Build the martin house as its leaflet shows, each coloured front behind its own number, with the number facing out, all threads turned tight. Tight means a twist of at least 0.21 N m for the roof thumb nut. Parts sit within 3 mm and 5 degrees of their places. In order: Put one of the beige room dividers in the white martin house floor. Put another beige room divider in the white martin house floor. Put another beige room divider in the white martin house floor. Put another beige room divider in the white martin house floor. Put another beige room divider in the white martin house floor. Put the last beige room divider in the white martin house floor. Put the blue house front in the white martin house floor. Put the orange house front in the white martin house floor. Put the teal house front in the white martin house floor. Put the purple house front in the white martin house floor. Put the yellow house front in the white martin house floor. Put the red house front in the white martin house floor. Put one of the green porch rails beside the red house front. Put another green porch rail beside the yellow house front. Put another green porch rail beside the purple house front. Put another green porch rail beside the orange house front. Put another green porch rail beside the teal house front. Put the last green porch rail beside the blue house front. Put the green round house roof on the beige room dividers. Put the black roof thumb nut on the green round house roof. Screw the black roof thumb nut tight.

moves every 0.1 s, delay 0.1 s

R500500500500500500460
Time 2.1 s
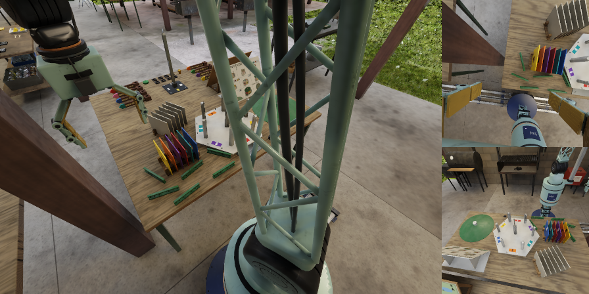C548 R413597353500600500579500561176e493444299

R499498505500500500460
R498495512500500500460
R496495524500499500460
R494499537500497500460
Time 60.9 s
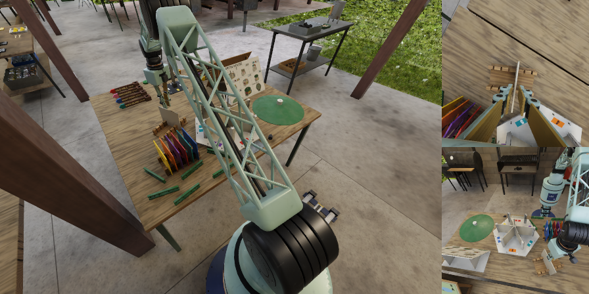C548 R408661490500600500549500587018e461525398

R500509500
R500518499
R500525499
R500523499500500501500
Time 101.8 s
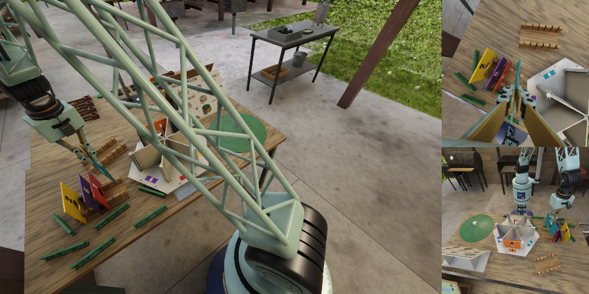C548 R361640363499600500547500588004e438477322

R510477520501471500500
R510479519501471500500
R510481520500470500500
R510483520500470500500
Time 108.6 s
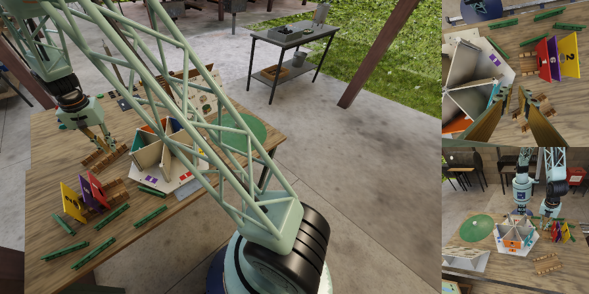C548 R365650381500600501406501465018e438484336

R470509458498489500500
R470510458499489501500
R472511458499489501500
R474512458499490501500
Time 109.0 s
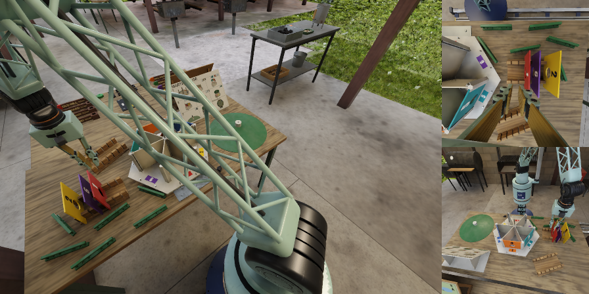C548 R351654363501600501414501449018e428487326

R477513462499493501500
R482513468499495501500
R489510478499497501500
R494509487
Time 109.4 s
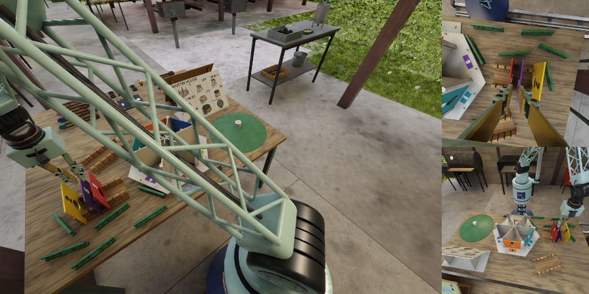C548 R342660347501600501420502440018e420491317

R498505493
R499502497
hold
hold
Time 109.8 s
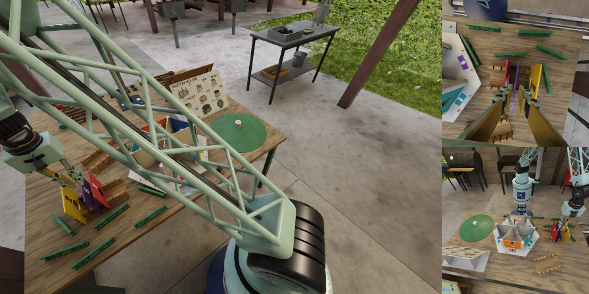C548 R341662344500600501420501440018e418492315

hold
hold
R500508500499499501500
R501517500
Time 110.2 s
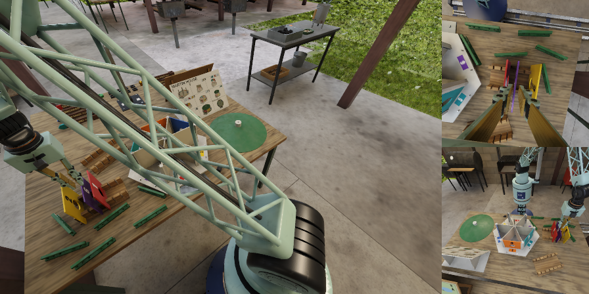C548 R341662344500600500420500440018e418492315

R501524501
R501524500
R500520500
R500512500
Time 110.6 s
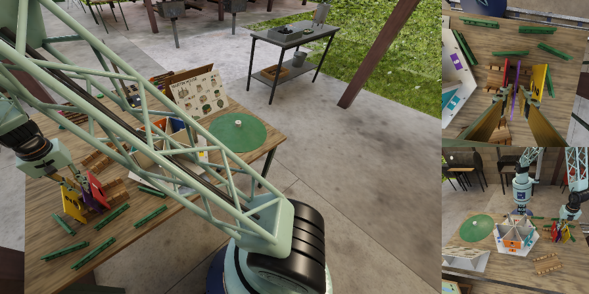C548 R342672344500600499420499440018e415497317

R500504500
R500501500
hold
R500500500500500500482
hold
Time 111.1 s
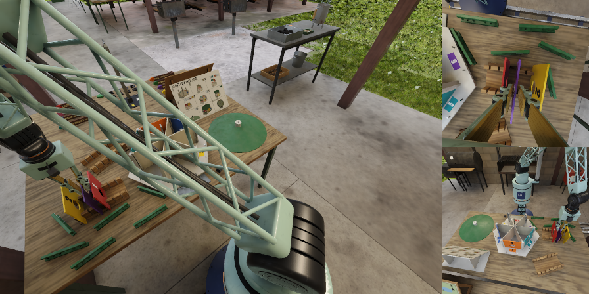C548 R342674344499600499420499440018e413499318

hold
hold
hold
hold
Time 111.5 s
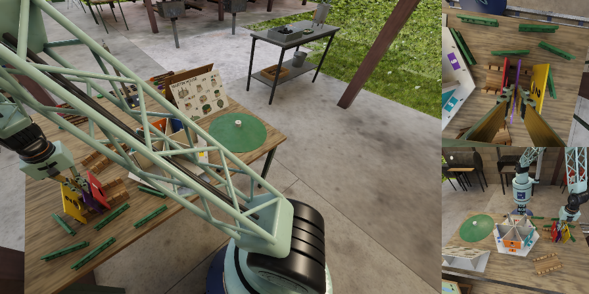C548 R342674344500600499420499440004e413499318

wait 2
R500491500
R500480500
R500466500
R498457501500502500500
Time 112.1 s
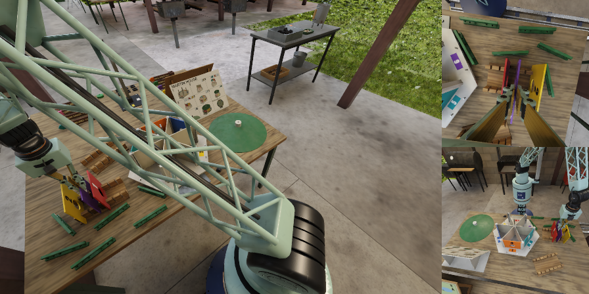C548 R342668344499600500420499440004e415497317

R493451503500508499500
R487450507499514499500
R485452511499517499500
R489453513499519499500
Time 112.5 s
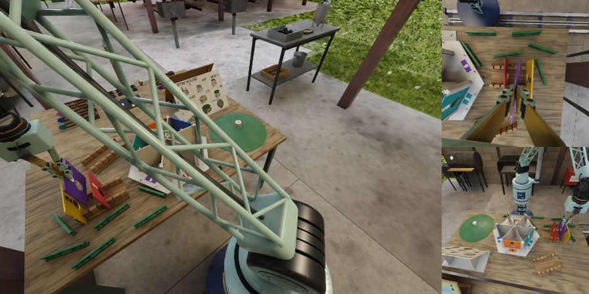C548 R338646347499600499412499452004e423487314

R497455516500521500500
R507458519500523500500
R517467519499525500500
R523476517499527500500
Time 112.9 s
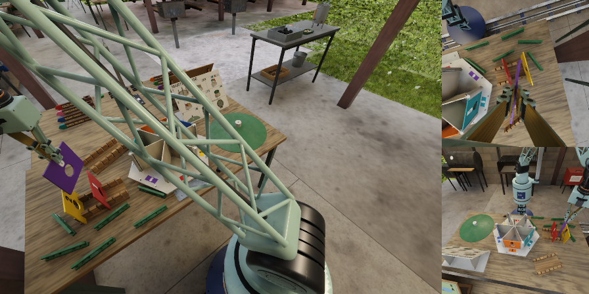C548 R338627354499600499401499484004e430481315

R527484516500529499500
R529488514500530499500
R529493512499530499500
R530495511499530499500
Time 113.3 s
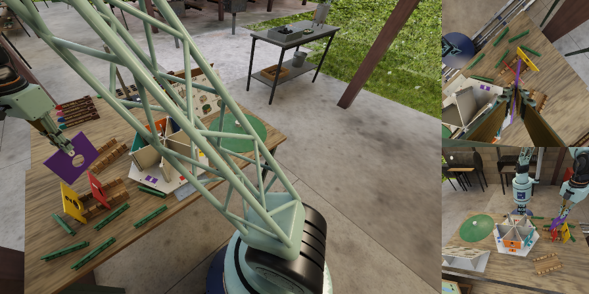C548 R351621360498600498404498529004e441474317

R529497511499530499500
R529498510499530499500
R529499510500530499500
R529499510500530499500
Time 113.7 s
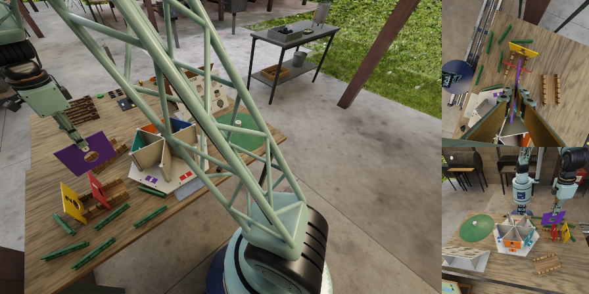C548 R363620365496600498428499569004e450468319

R530501510499530499500
R531501510499530499500
R531502510500530499500
R531502510500530499500
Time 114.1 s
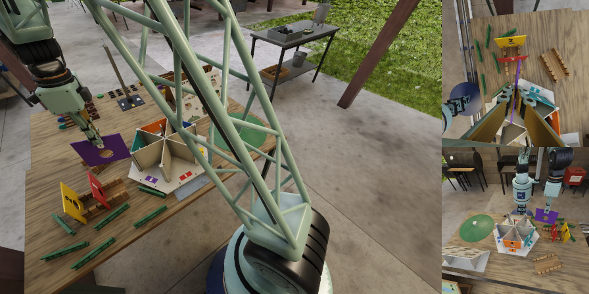C548 R377620369495600499467499594004e458463320

R533503511500529500500
R535505512500529499500
R536505512500528499500
R535506512500525499500
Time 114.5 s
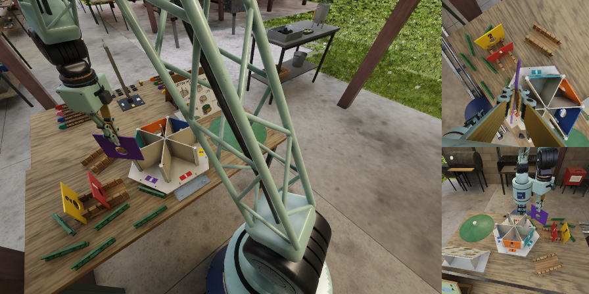C548 R392622374494600501512500599004e466460321

R532508510500520499500
R525510508501514499500
R517509504501507499500
R510506500
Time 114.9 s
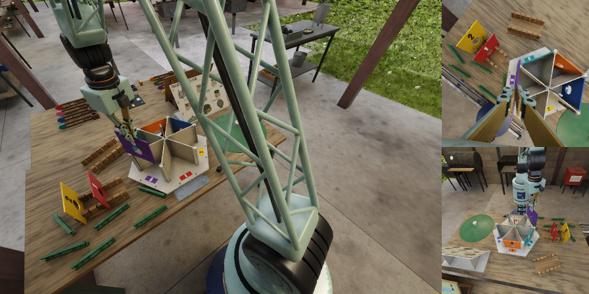C548 R404626379494600502539500592004e473457323

R504503500
R501501500
hold
hold
